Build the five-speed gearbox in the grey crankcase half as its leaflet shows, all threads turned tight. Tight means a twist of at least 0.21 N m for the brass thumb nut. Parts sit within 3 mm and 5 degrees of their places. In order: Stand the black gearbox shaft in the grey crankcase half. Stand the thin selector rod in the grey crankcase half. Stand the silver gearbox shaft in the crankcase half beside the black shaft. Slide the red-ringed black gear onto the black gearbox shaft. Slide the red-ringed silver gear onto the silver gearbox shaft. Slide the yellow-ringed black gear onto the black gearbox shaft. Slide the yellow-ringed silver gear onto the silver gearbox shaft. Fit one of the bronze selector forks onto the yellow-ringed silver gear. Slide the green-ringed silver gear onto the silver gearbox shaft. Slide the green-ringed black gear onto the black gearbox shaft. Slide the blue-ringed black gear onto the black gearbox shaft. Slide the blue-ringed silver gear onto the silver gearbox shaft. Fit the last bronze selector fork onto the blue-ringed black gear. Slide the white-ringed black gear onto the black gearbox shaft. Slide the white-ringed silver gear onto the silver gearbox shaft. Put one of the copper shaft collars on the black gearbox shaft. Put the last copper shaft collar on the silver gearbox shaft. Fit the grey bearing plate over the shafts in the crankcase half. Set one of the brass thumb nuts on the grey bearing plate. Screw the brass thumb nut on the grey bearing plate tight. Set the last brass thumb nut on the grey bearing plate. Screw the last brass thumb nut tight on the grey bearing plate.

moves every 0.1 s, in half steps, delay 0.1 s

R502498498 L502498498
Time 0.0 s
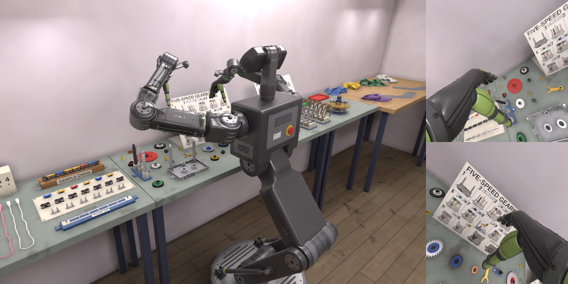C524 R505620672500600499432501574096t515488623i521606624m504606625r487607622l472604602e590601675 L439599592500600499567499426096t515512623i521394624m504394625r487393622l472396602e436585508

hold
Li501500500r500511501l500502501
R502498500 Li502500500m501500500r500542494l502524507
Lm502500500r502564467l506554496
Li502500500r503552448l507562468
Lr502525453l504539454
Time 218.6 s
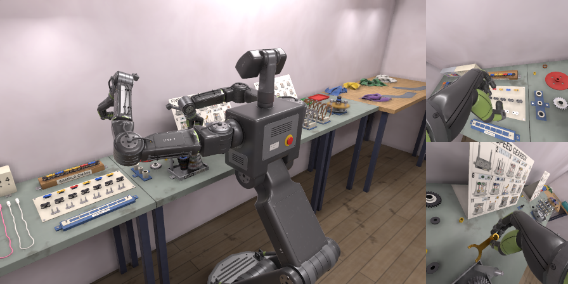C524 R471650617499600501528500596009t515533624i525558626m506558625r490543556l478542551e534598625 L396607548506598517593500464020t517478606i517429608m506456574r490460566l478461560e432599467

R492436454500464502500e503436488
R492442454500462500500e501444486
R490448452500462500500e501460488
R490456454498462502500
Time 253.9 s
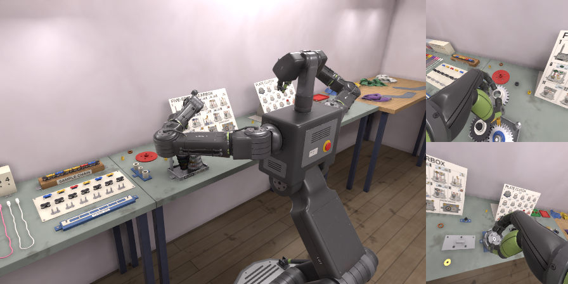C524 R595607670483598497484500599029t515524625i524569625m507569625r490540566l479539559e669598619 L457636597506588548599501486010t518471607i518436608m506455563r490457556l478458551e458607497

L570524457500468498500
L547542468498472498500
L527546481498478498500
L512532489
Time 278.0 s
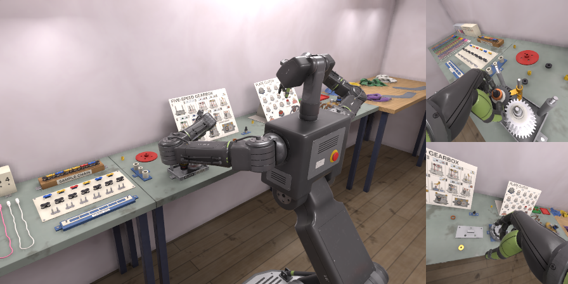C524 R594607650483598497483500599055t515501626i520595627m504546595r490540566l479539559e667598599 L464658577494594533599501516023t517480607i516427608m506456574r490460566l478461560e462614494

Rt500492498i496506498
Rm501499494
Rm501501495
R492502500500502502500t500511501i499489501 L500486498
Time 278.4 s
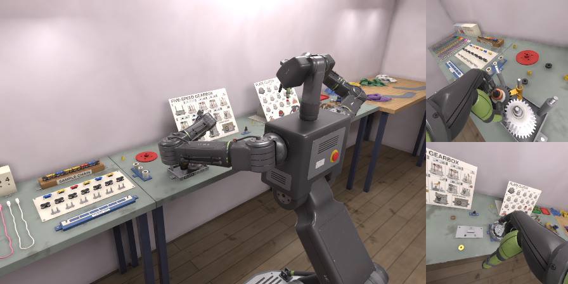C524 R594607650483598497483500599071t515488623i515606624m506543577r490540566l479539559e667598599 L464658577494594533599501516023t517480607i516427608m506456574r490460566l478461560e462614494

R478510505500506504500 L500468498
R460526512500506506500t500513501i500487501 L498448494500502500500
R445544518500506506500t500510497i500487490 L493432488498508500500
R435560521500506506500t500511490i500486485 L483428471496514498500e487462467
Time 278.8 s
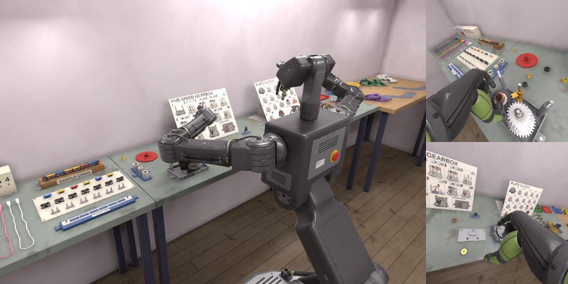C524 R588611652479598497487500599052t515501624i515592625m506544574r490540566l479539559e665599601 L463650576494594533599501514023t517480607i516427608m506456574r490460566l478461560e462612494

R431568523500506504500t501513483i501489484 L470430447494518498500e479458439
R433570523500506504500i500497492 L461436428494518498500
R433572521500506504500i501497496 L458442420494518500500
R435570523500504504500t500504497i501497499 L456442418496516500500
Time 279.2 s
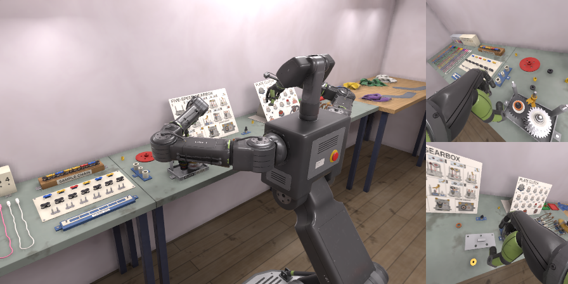C524 R575625657477597497490500600032t516514610i516578609m506544574r490540566l479539559e657601606 L458638567498596529600501503023t517480607i516427608m506456574r490460566l478461560e458604482

R435574523500504504500t499501501i500498499 L456446420496514498500
R435574523502504504500t500502499i500499500e447520520 L458446420496512500500
R435574523502504504500t500502499i500497499e445518518 L458448420496512500500
R437572523500504504500t500505498i501494498m500500497r500500497l500501498 L456448418496514500500
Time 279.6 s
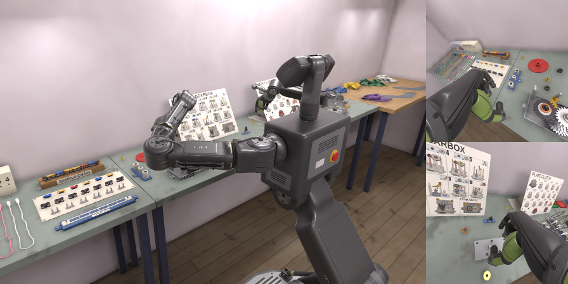C524 R559643663474596498494500600027t516517607i516576608m506544574r490540566l479539559e647606610 L447625548502596526600501491023t517480607i516427608m506456574r490460566l478461560e456601462

R437574523500506504500t500500499i500499500m500499500r499500500l500500501 L454450416496514500500
R437574523502506506500t500499500i500502501r500500501l500500501 L456448418496512500500
R439576525502504506500m500500502 L456452418494514500500
R441576525502506504500 L456454420494516500500
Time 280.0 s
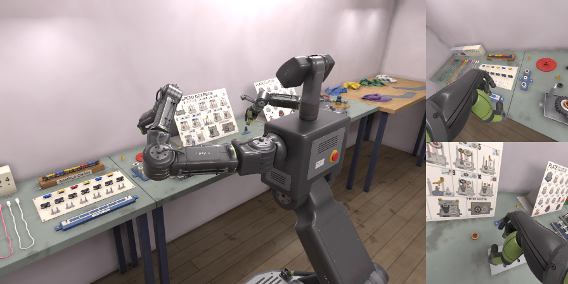C524 R545660668471596499497500600025t516519606i516574608m506543574r490540566l479539560e633612613 L438614530504597523598500481023t517480607i516427608m506456574r490460566l478461560e459599445

R445572522502506504500 L458458420494518502500
R455564516500506506500 L467472433494518502500
R468552511500508506500 L478486455494518502500
R484534509502506506500 L489496476496514502500
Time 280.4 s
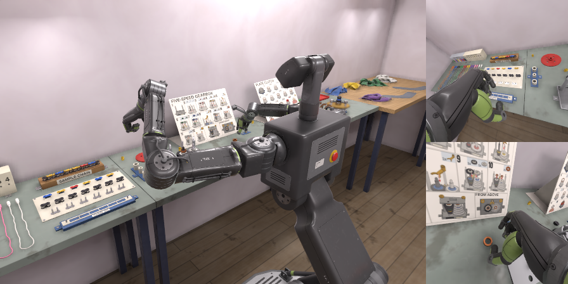C524 R533675672467595500501501600026t516518607i517575608m506544574r490540566l479539560e620620613 L429607515506598518595500469023t517480607i516427608m506456574r490460566l478461560e463599434

R496514504
hold
R502496500 L504498500
Re496492502
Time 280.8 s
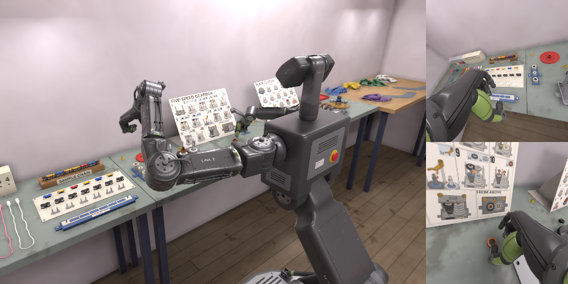C524 R532679673466594501503500600026t516518607i517575608m506544574r490540566l479539560e616623612 L428607513506598517593500464023t517480607i516427608m506456574r490460566l478461560e464600432

Le500494502
hold
hold
L504498500
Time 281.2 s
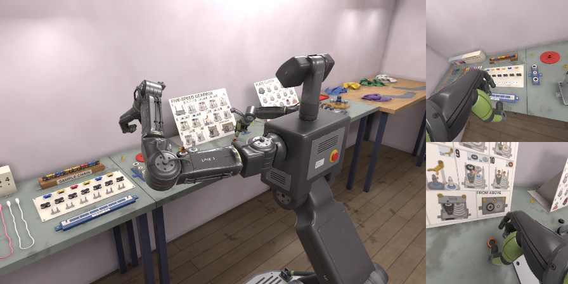C524 R532679673466594501503500600026t516518607i517575608m506544574r490540566l479539560e616622613 L428607513506598517593500464023t517480607i516427608m506456574r490460566l478461560e464599432

hold
hold
R504498502 L506498502
R506498502
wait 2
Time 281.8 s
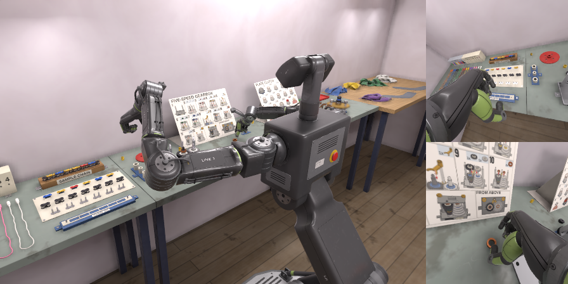C524 R532679674466594501503500600026t516518607i517575608m506544574r490540566l479539560e616622613 L428607513506598517593500464023t517480607i516427608m506456574r490460566l478461560e464599432

hold
R500510494
R496522490
R496530492
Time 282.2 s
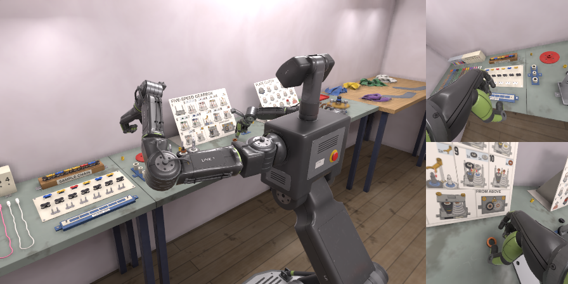C524 R532680673466594501503500600026t516518607i517575608m506544574r490540566l479539560e616622613 L428607513506598517593500464023t517480607i516427608m506456574r490460566l478461560e464599432

R500532496
R502530498
R502524498
R502512500
